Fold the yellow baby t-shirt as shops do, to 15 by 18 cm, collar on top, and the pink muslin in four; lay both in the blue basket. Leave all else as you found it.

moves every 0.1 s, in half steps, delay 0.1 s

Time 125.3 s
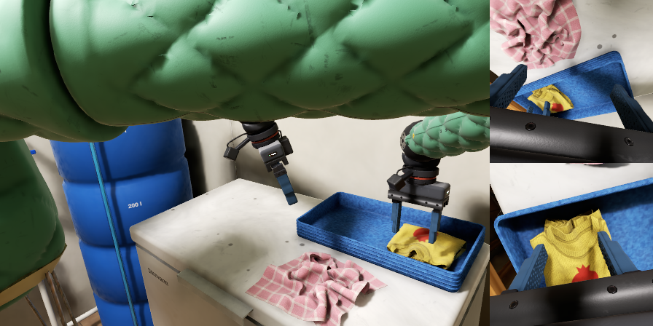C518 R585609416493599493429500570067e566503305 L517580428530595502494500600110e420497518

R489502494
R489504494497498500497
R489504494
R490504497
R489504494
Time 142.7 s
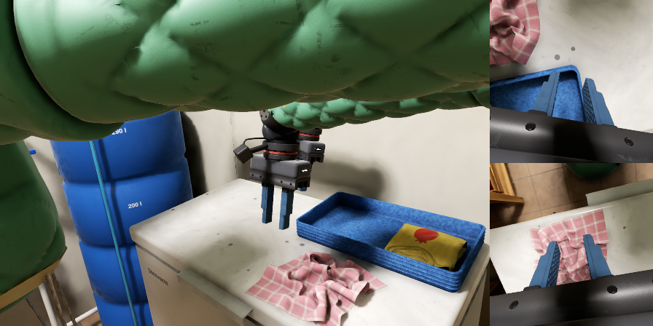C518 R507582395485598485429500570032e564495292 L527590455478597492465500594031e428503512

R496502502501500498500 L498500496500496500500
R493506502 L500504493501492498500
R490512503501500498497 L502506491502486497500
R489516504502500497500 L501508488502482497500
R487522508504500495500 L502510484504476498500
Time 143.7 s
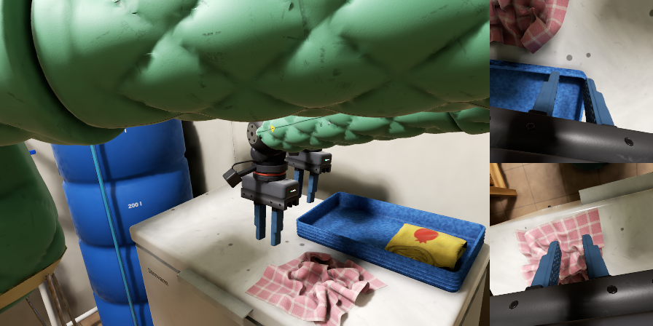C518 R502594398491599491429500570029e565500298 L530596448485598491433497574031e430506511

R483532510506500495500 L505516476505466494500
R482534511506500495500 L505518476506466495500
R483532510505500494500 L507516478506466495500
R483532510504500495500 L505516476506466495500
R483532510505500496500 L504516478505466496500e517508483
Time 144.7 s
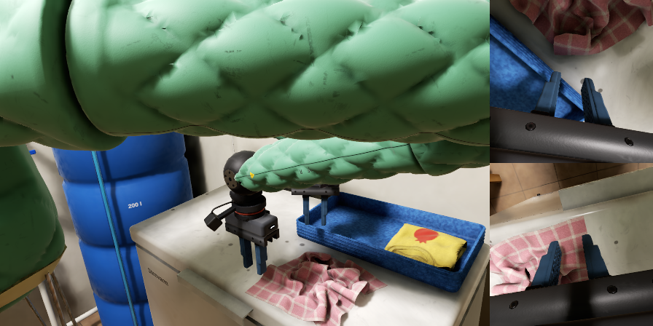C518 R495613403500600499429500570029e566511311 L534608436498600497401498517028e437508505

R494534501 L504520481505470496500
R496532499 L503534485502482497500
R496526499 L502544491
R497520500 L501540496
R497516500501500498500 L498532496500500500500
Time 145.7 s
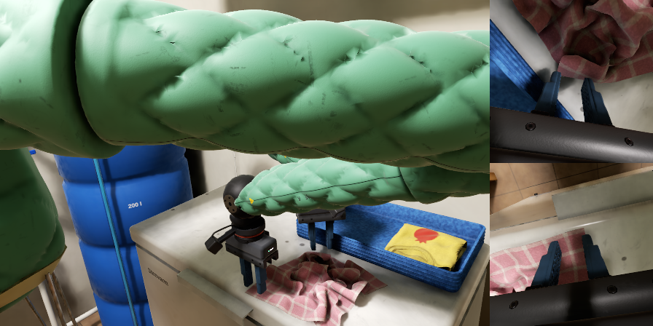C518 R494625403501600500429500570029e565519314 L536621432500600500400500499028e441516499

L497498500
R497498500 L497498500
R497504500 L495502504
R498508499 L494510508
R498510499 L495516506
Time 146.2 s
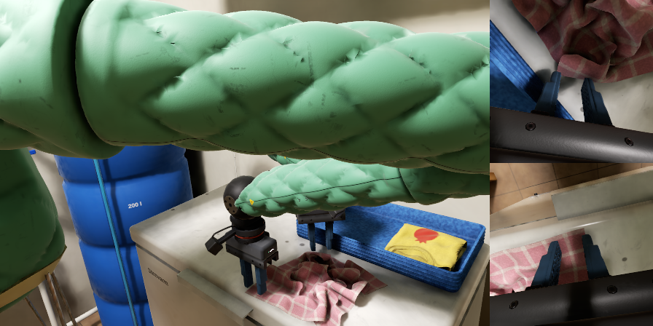C518 R494626403501600500429500570029e565519314 L536623432500600500400500500028e441517499

R498510499 L496518502
R497506500 L496520499
R497502500 L498518499
R497502500500500500497 L498510499500500500497
L497506500500500500509
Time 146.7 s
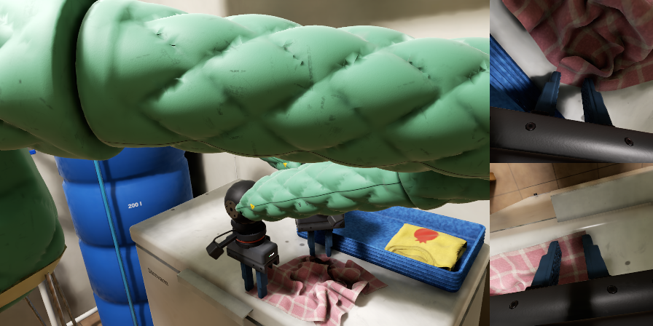C518 R494628403501600500429500570029e565520315 L536628433500600500400500500029e441520499

R498502499 L497504500
hold
L497502500
R498504499
R498502499 L497502500501500498490
R498502499500500500503
hold
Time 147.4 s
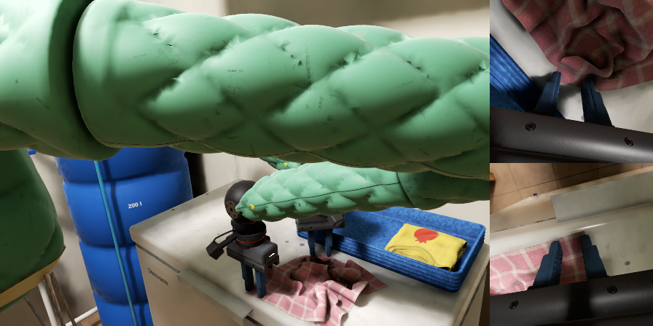C518 R494628403500600500429500570026e565520314 L536628433500600500400500500028e441521499

hold
R498502499500500500497 L497502500500500500510
hold
hold
L496502499501500498500
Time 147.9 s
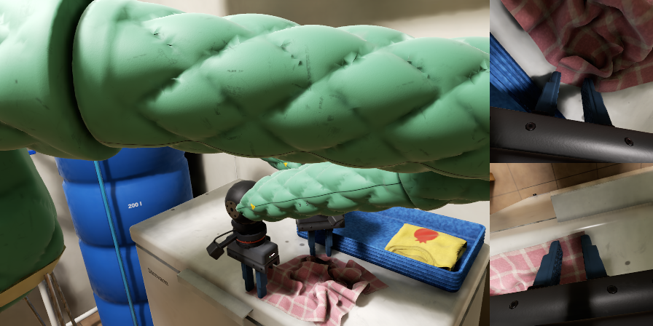C518 R494628403500600500429500570026e565520314 L536628433500600499400500499028e441521499

hold
hold
R498502499498500499497 L496502499500500500494
L494500498
R500502497500500500494 L493502500
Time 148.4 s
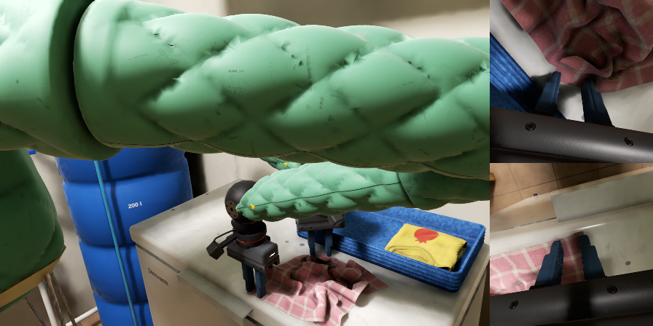C518 R494628403500600500429500570023e565520314 L536628433500600500400500499022e440520499

L493502500501500498495
R501502496500500500494
L493502500500500500494
R501502496500500500497 L493502500
L493500500500500500497
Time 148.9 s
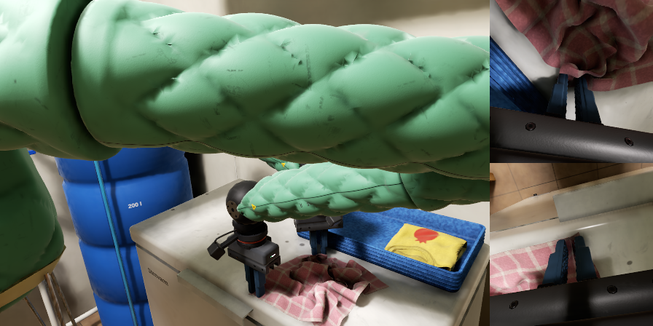C518 R495628403500600500429500570007e565520313 L535628433500600500400500499011e440520499

R500502497498500499497 L493502500
L494502501500500500497
hold
L496502502500500500497
R500502497501500498497
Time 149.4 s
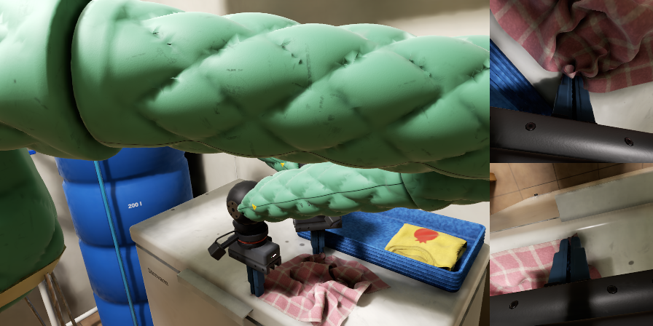C518 R495628402500600500429500570002e565520313 L534628433500600499400500500001e440520500

hold
R498502499 L496502499503500500504
R497502500500500500504
L497502500500500500500
hold
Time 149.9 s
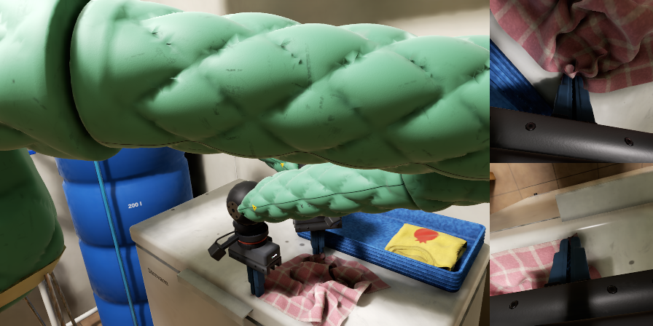C518 R495628402500600501429500570002e565520312 L534628433501600500400501499002e440520499

hold
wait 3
R498500499 L496498502
R497498500 L496496502
R497492500 L496490502500496500500
R497484500498500499500 L493482502
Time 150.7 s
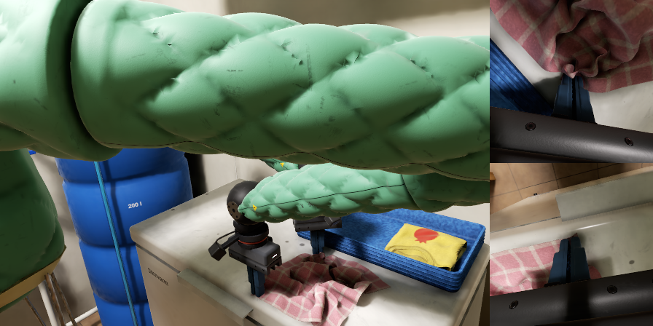C518 R495627402500600501429500570002e565520312 L534627433500600500400500499002e440520500

R496474502 L493472502500494500500
R493468502 L493466502500492500500
R494464501 L492462504502492501500
R496460502 L491460506502490501500
R495456504 L491454508500490500500
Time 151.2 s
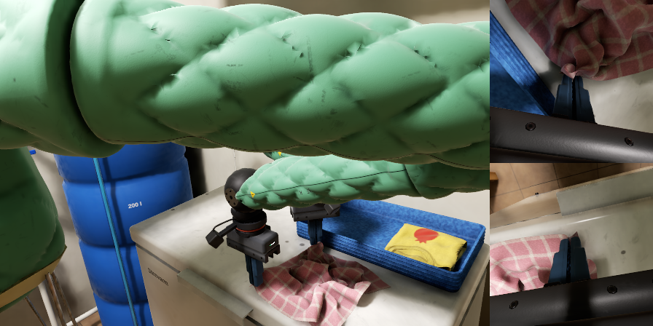C518 R495620403500600500429500570002e565517312 L533620434500600500400500492002e438516502

R492452507 L490448513500488500500
R488446513 L486444519500484500500
R483444520e505472524 L481444526500484500500
R476444522 L480442530500484500500
R478442523 L480442530500482500500
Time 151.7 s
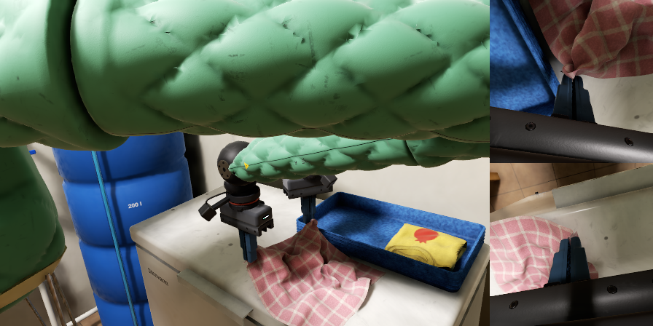C518 R492606406501600500429500570002e566511314 L530606439500600500402500479002e433508507

R479440522 L480440530500482500500
R479438522 L480440530500482500500
R479442522 L480440530499484502500
R479442522e501470528 L480440530500482500500e478470516
R478440523e502468531 L479440532500482500500e478470516
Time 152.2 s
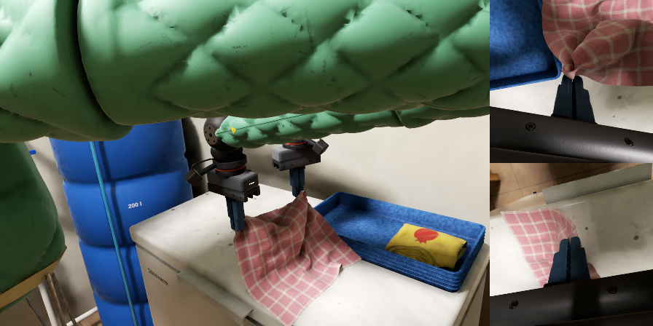C518 R487590412500600500429500570002e567504321 L525590448500600500407500463002e425499514

R478442523e502472531 L479440532500482500500e475474517
R478444523e500474530 L478444533500484500500e478478513
R479444529 L481442536500486500500e478476513
R475454537 L478454543500488500500
R474464545 L478462551500490500500
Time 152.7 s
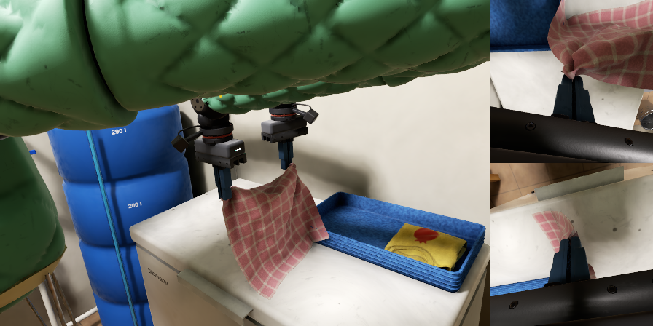C518 R482575420501600500429500570002e566494331 L520575457500600500414500449002e416488520

R475466551 L478466556500492500500
R474466553 L478466556500492500500
R474464553 L478464556500492500500
R473464550e487482558 L478464553502494501500
R474466548e487482555 L478464553502494501500
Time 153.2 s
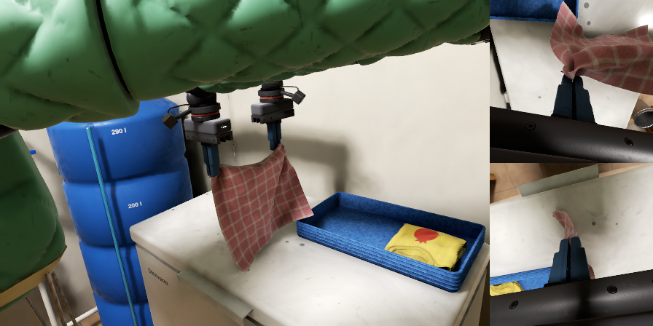C518 R475566434501600500429501570002e564490347 L515566473500600500418500442002e404484526

R474466548e485486554 L478464553500492500500
R473464550 L480462555500492500500
R473466550 L477464558500492500500e469488512
R475464551 L478464556500492500500
R475466551 L477464555500492500500
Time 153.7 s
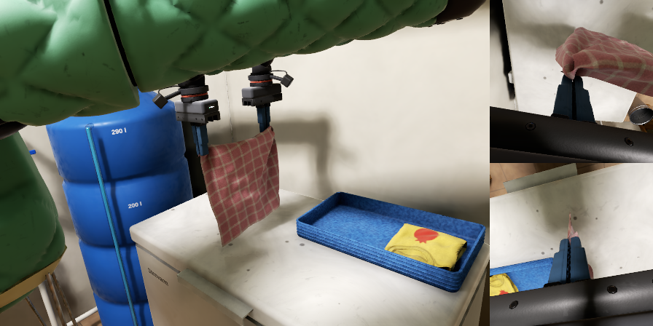C518 R468557447500600500429501570002e559483362 L509556488500600500422500437002e393479530

R474468548 L479466552500494500500
R476466547 L480466550500494500500
R477468541 L481470546500494500500
R480472537 L483472543502494501500
R483474533 L487474538502494501500
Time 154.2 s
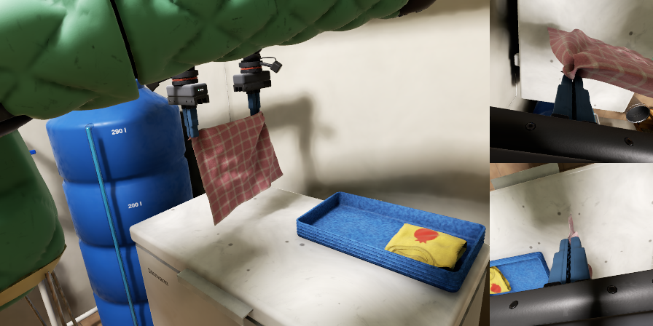C518 R462549461501600500429501570002e554479375 L504548502500600500426500432002e383476534

R486478529e486494529 L489474532500494500500
R488482523e487494525 L491478526
R489482519 L492482521501496498500
R490484513 L493486517
R493488510 L496488512
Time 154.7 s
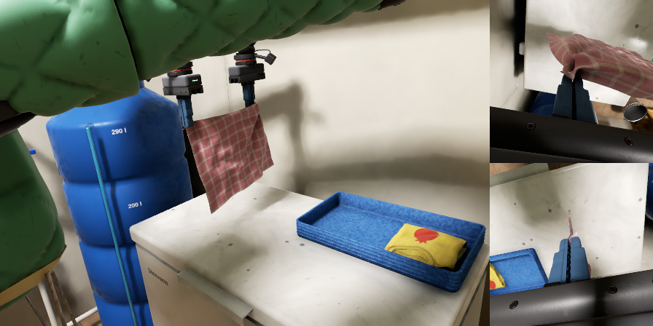C518 R458544469501600500429501570002e550475383 L500543511500600500429500429002e377474535

R495492504 L498492506502498501500
R497494500 L499494502
R498496499
L500496497
hold
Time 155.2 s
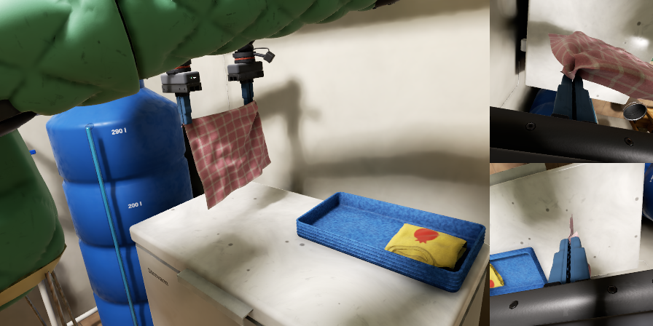C518 R458543470501600500429501570002e548475385 L500542513499600500430500429002e376473535

hold
hold
hold
hold
hold
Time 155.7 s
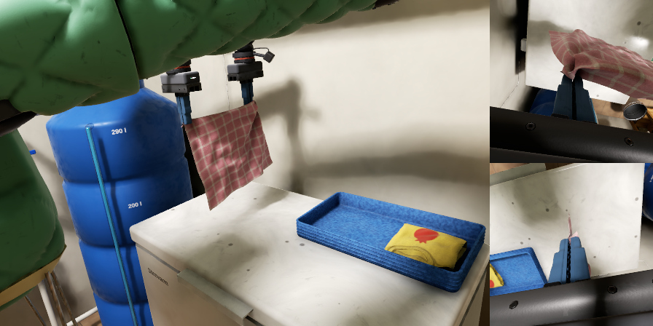C518 R458543470501600500429501570002e548475385 L500542513500600501430500429002e376473535

hold
hold
hold
hold
hold
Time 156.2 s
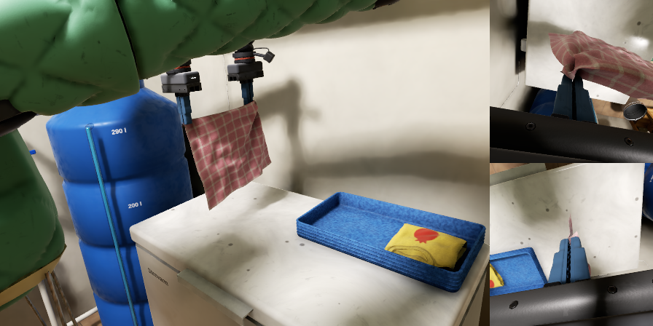C518 R458543470501600500429501570002e548475385 L500542513500600501430500429002e376473535

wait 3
R502496494 L504498495
R506498489 L507500490
R510500483 L512502484
R515500476 L517504477
R521502471 L524508471e539512491
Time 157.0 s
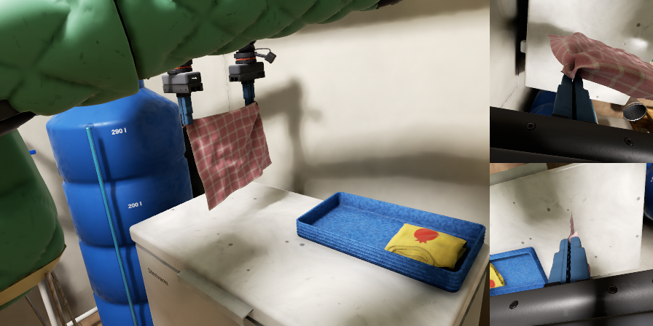C518 R459543469501600500429501570002e549475383 L501543511499600501430500429002e377474535

R528504466 L528512466e543512489
R530504463499500502500 L530514463e547512487
R531504461 L531514461e551514485
R531504461 L531512461e551516485
R531504461 L531514461e548520486
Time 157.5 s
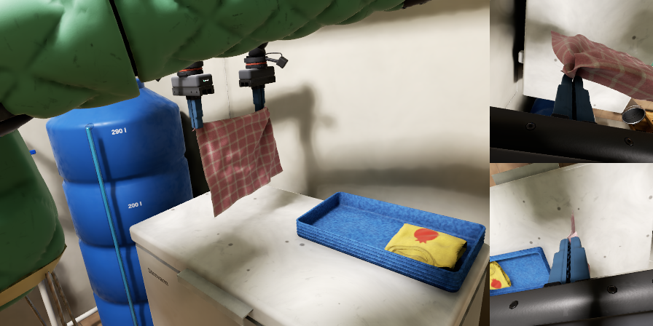C518 R467545461500600500429500570002e555477372 L509547503499600501430500429002e387474532

R531504461 L531514461498500499500e552522484
R530504463 L530516463e550520482
R530504463 L531514461
R531504461500500500500 L531514461
R529504461 L530514463
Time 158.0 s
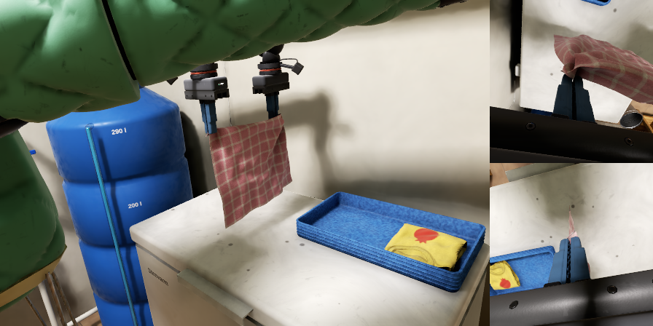C518 R476547451500600500429500570002e560479358 L518551493500600500430499429002e398477528

R530504463e514508448 L530514463
R528504466 L528512466
R524502468 L524512468
R520502473 L520510473
R515500479500500500500 L515508479
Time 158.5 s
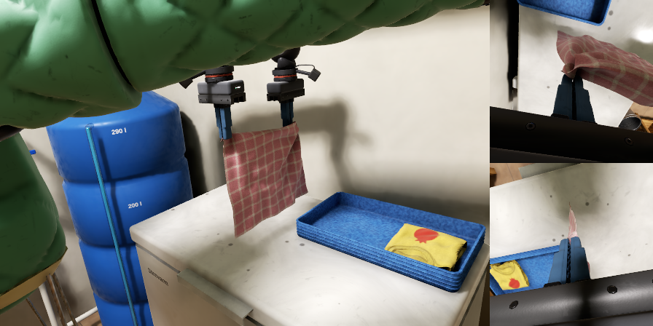C518 R485548441500600500429500570002e564480344 L527556483499600500430499429002e408479524

R508500486 L510504487
R503498492 L505502494
R498498496 L500498497
hold
hold
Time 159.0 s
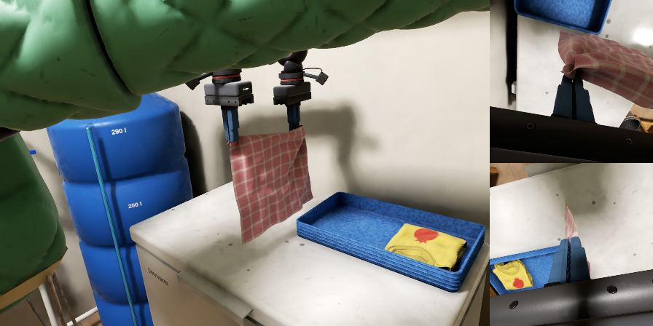C518 R489549437500600500429500570002e565481339 L530558480500600500430499429002e412481522

hold
R496498499 L498498499
R494500501 L497502500
R494504501 L496506502
R493508502 L495508504
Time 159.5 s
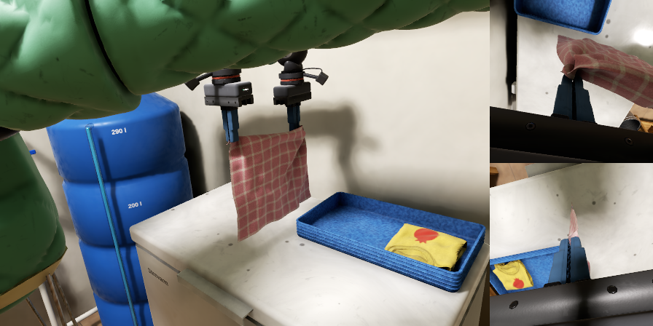C518 R488550437500600500429500570002e565482339 L530558479500600500430500429002e412481522

R492512504 L495510504
R492516504 L492514504e506516499
R490520503 L492520504e506518499
R488522506 L491524506e506520499
R482528514 L482528514
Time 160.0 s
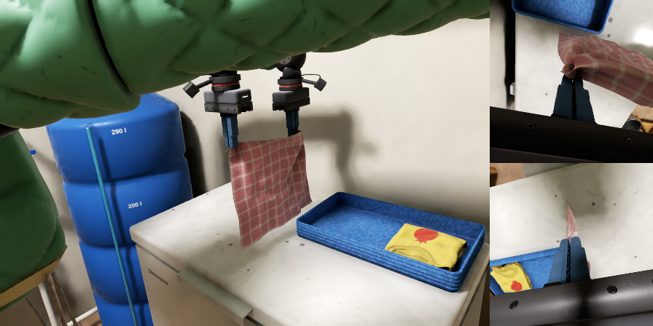C518 R488554438500600500429500570002e565484341 L529562480500600500430500429002e411482522

R473530523 L474528525
R462536531 L465536534
R458536536 L463538537
R457538538e485524564 L460538537
R457540538 L459538539e474528515
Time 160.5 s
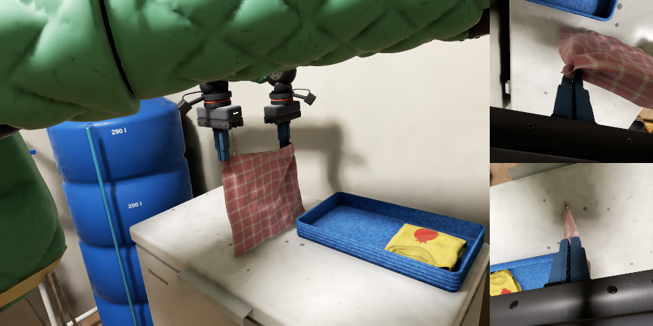C518 R481563445500600500429500570002e563489353 L522572487500600500430499429002e405487526

R457538538 L460538537
R458538536 L461536536
R459544535 L461546536
R463538533 L468538533
R466538529 L467538531
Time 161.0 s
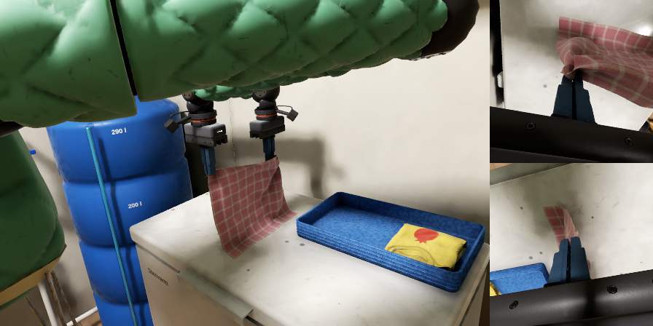C518 R470575455500600500429500570002e558495370 L511584497500600500430500429002e394493531

R467540528 L469538529
R467540528 L470540527501498498500
R467540528 L470540527
R467540528 L471538529
R467538528 L471538529e490524503
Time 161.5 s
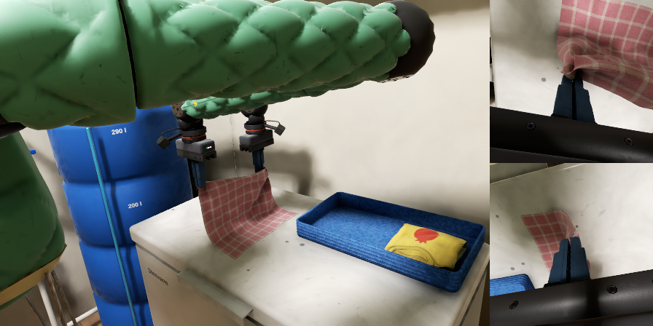C518 R461587464500600500428500570002e552503382 L503596506500600500430500428002e386499535

R467540525 L471540526
R470540527 L471538526
R468540526 L475536524
R468538526 L478530523
R471538526 L479526519
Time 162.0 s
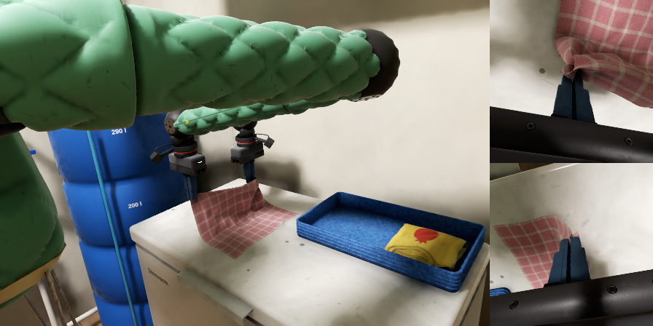C518 R453598472500600500429500570002e545511393 L495607514500600500430500429002e379503536

R468538526 L480526517
R468538526 L481526519
R468540526 L481526519
R468540526 L481526519
R471538526 L480524517
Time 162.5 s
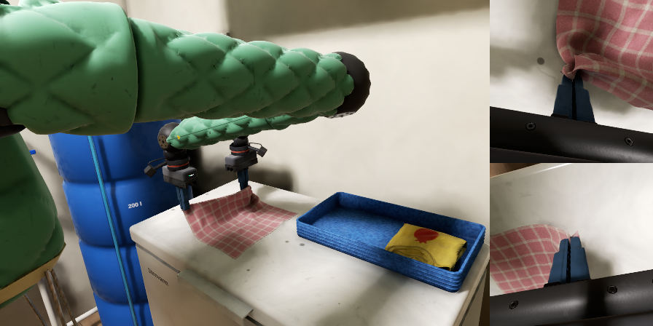C518 R444610480500600500428500570002e537519403 L489615520500600500430500429002e374507537

R471536523 L481522516
R472532521 L485520514
R476528519 L488518513
R481524516 L489514512
R480520513 L490512510
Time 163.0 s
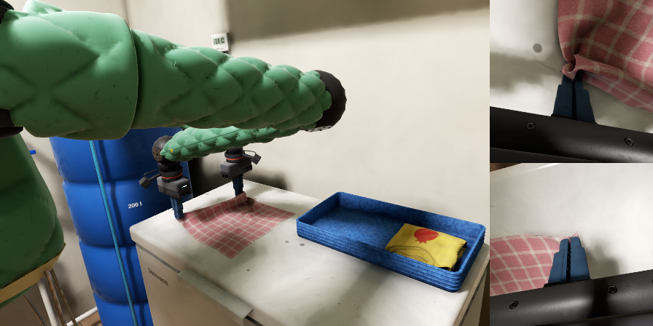C518 R437620487500600500429500570002e529526410 L484622524500600500430500429002e371511538

R484518511 L492510507
R487512508 L494506505e510512497
R489510504 L495504504e510510497
R493506502 L499500502e510510497
R496502499 L500500500e512510497
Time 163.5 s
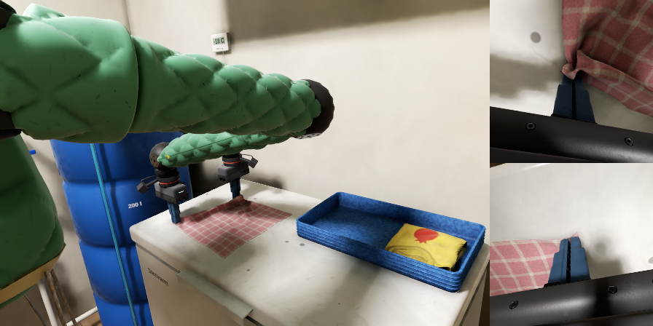C518 R433625491500600500429500570002e525530413 L481626527500600500430500429002e369512538

hold
R497496498
hold
hold
R500498497 L501496496
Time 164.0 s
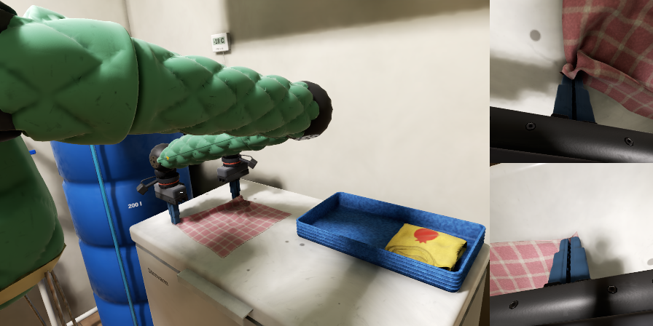C518 R433626491500600500429500570002e524531414 L481626527500600500430500429002e369512538

R501500498 L499496494501500498500
L499496494
R500496497500500500516 L501496496500500500516
R494496501 L506496499
R492496504500500500524 L509496504500500500532
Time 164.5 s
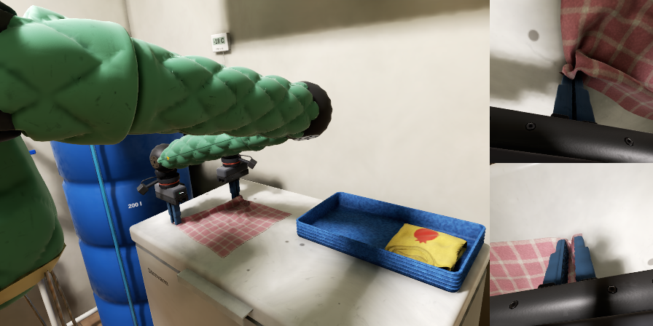C518 R433626492500600500429500570018e524531414 L481626527500600500430500429002e368512538

R490496507 L510496507
R490496507 L510496507
R493496502 L505496504
R498496499
hold
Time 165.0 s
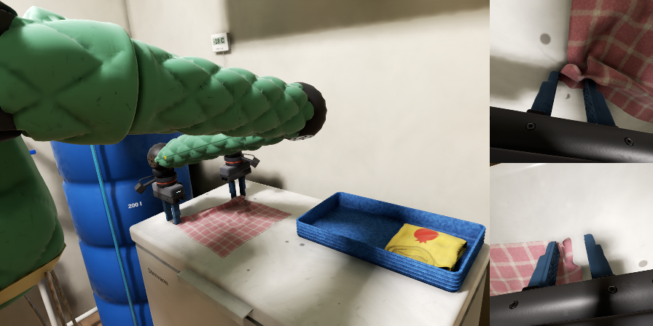C518 R431626494500600500429500570034e522531416 L483626529500600500430500429034e370512538

hold
R501494498 L500492497
R501492498 L500484497
R500488497 L500474497
R498482496 L501464498
R500474497 L501450498
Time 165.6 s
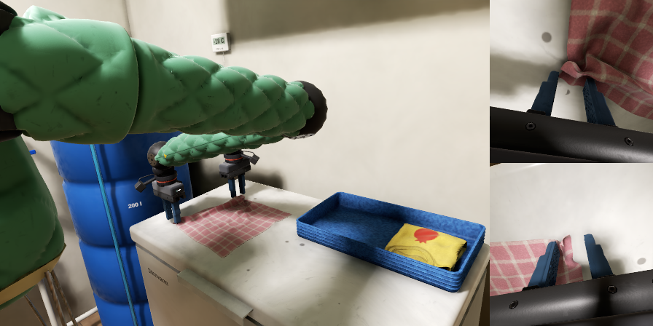C518 R431624494500600500429500570034e522530416 L483623529500600500430500429034e369511538

R500468497 L500442497501502498500
R500464497 L496450495500512500500
R500460497 L492464494499524502500
R502456494 L490470493499530502500
R504456488 L489472492498534499500e497494500
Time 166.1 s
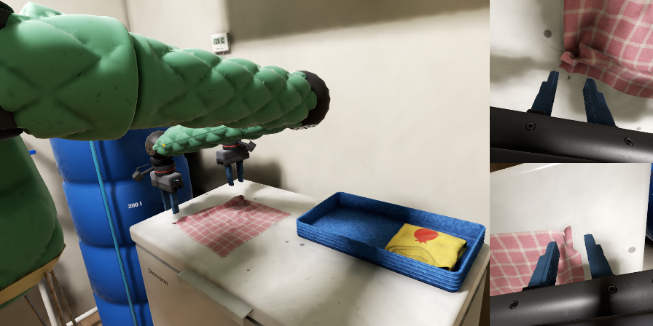C518 R431615494500600500429500570034e524526416 L482611529500600499421500438034e366505539

R506458482 L487472490498536499500e494490501
R508458479 L486472489499536502500
R511460476 L486472489499536502500
R511458476 L488470493497534500500
R511458476 L488470493497534500500
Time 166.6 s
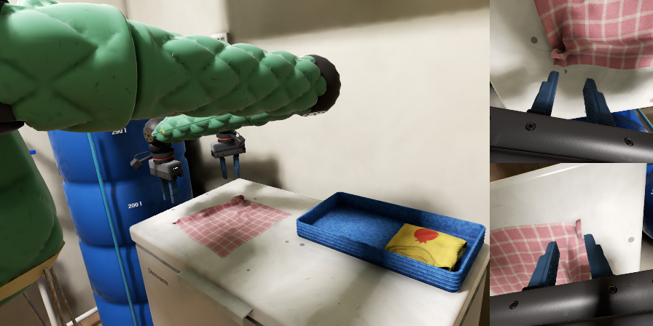C518 R433604489500600500429500570034e528519413 L478604527500600498405499468034e362501540

R511460476 L487472490497536500500
R509460474 L487472490497536500500
R511458476 L487472490498536499500
R511458476 L487470490498536499500
R511460476e506494492 L486470492499534502500e503490500
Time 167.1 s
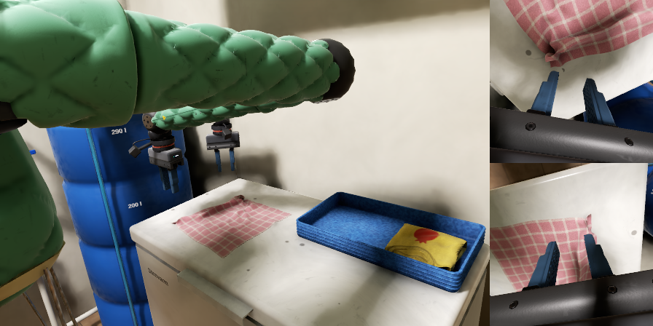C518 R436594483500600500429500570034e533512408 L475597525499600495400500502034e357498540

R509460474e516480485 L486470492499534502500
R511458476 L487472490497536500500
R509456477 L487470490497536500500
R508460476 L486472489497536500500
R511462476 L487472490497534500500
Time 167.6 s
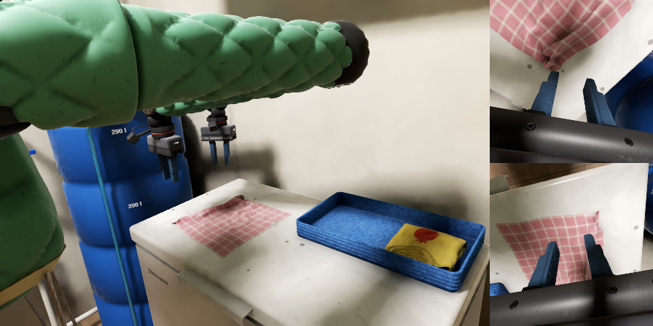C518 R439583477500600500428500570034e538505404 L471590524497600494406499535034e354494541

R509464477 L488474493500532500500
R507468480 L490478493500526500500
R507472483 L492480494499522502500
R505478486 L494484495499518502500e513496500
R504482488 L495486494500514500500
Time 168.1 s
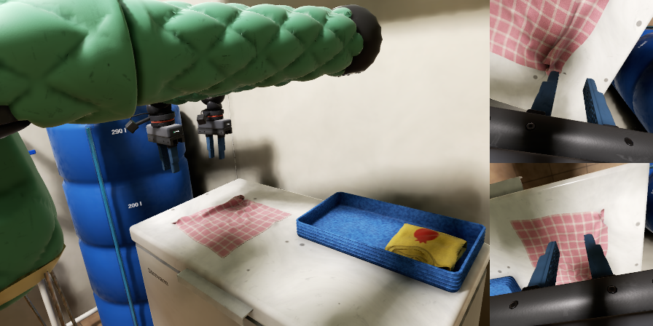C518 R442575472500600500429500570034e542500399 L469584522495600494419500558034e351492541

R502488491 L496490495500510500500
R500494493 L496496495500506500500
hold
hold
L500496497
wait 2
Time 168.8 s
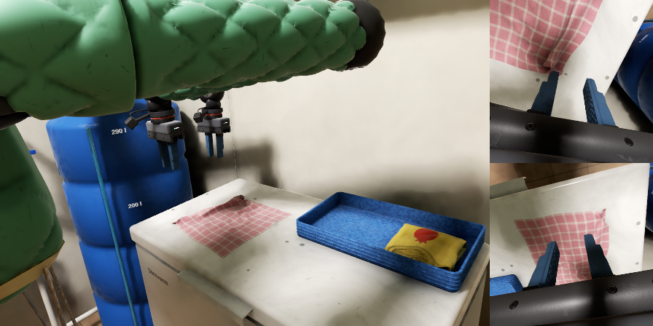C518 R442573471500600500429500570034e542498398 L468583522495600494423500564034e350491541

hold
R501498496 L501496496
R502498494 L502496494
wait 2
R500498497 L500496497
hold
R498502499 L501498498
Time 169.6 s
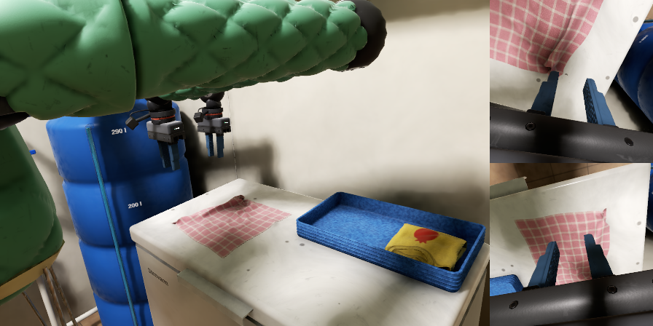C518 R442573471500600500429500570034e543498398 L468583522495600494423500564034e350491541

R496508502 L503502502
R494520508 L507510508500502500500
R494536515 L510520513501502498500
R492550521500500500497 L514528518502502497500
R488560526 L518532523504504498500
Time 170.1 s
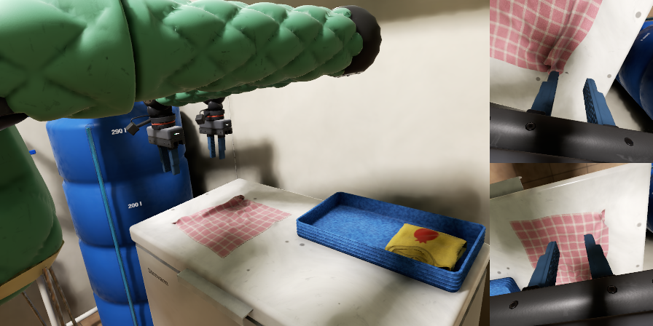C518 R441578473500600500429500570034e541501400 L469585524495600494423500564034e352492541

R487564528 L519534524504504498500
R489562529 L518534523502504497500
R487564528 L517534525502504497500
R486564529502500501494 L518534523504504498500
R486564529502500501496 L519532524504504498500
